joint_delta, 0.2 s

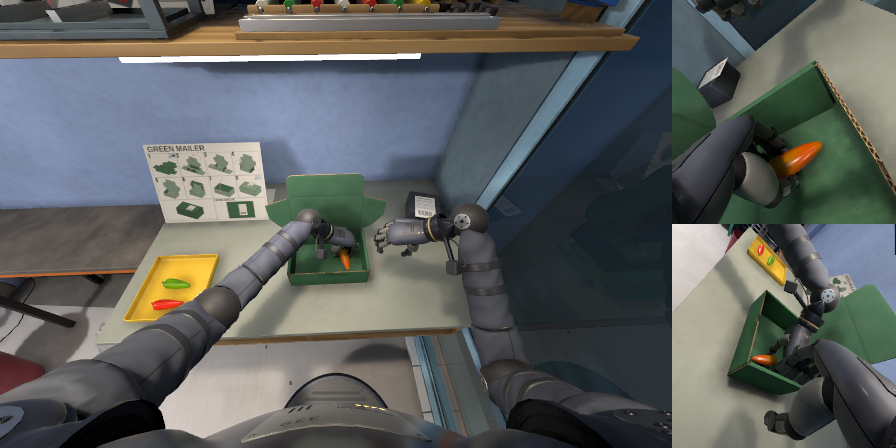R joints 14 17 -4 111 55 -94 -58, 478 -163 164, 19 5 -98, 21 97 9, 50, tips 15 14 124, 21 79 125, 4 80 125, -13 80 122, -27 82 109. L joints 38 6 -44 62 56 -62 -50, 552 -27 22, 0 0 -100, -22 98 0, 20, tips 16 -29 124, 21 -65 125, 4 -64 125, -13 -59 121, -27 -61 109. Torso joints 796. Base. Head 0 50. Camera 127 0 703, 64 0 -77, 0 -100 0

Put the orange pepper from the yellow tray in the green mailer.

R500500500500500500500501t500500500i500500500m500500500r500500500l500499500 L499498500492501505493485t500492498i500505499m500505499r500500500l500500500 B500500500
